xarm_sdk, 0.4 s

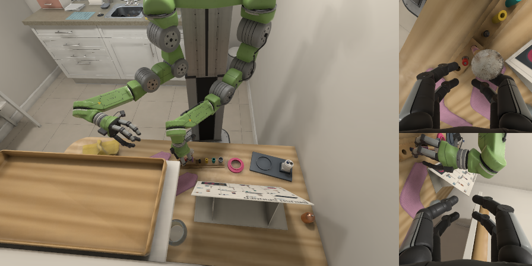R 474 -329 1107, 46 85 -25, -2 29 96, 25, tips 18 -21 146, 18 21 147, -18 20 147, -18 -21 146. L 455 -155 887, 0 0 -100, 82 57 0, 26, tips 18 21 147, 18 -21 147, -18 -21 147, -18 20 147. Base. Camera 895 -57 1706, -59 -1 -81, 3 100 -3
right.set_servo_cartesian([474.3, -328.8, 1106.8, 104.4, 8.5, 153.9])
right.set_gripper_position(172)
right.move_thumb(18.1, -20.7, 146.5)
right.move_index(18.4, 20.8, 146.6)
right.move_middle(-18.4, 20.5, 146.7)
right.move_ring(-18.4, -20.7, 146.2)
left.set_servo_cartesian([454.5, -155.2, 886.6, 180.0, -0.2, 125.1])
left.set_gripper_position(174)
left.move_thumb(18.1, 20.6, 146.9)
left.move_index(18.4, -21.2, 146.6)
left.move_middle(-18.4, -20.8, 146.8)
left.move_ring(-18.4, 20.4, 146.5)
base.move(0.0, 0.0, 0.0)

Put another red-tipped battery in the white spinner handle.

right.set_servo_cartesian([474.4, -328.6, 1106.8, 104.5, 8.5, 153.9])
right.set_gripper_position(171)
right.move_thumb(18.0, -20.1, 146.4)
right.move_index(18.4, 21.3, 146.6)
right.move_middle(-18.4, 20.8, 146.8)
right.move_ring(-18.4, -20.0, 146.5)
left.set_servo_cartesian([454.4, -155.5, 864.4, 180.0, -0.1, 125.1])
left.set_gripper_position(175)
left.move_thumb(18.1, 21.2, 147.1)
left.move_index(18.4, -21.6, 146.6)
left.move_middle(-18.4, -21.1, 146.9)
left.move_ring(-18.4, 20.3, 146.2)
base.move(0.1, 0.0, 0.0)
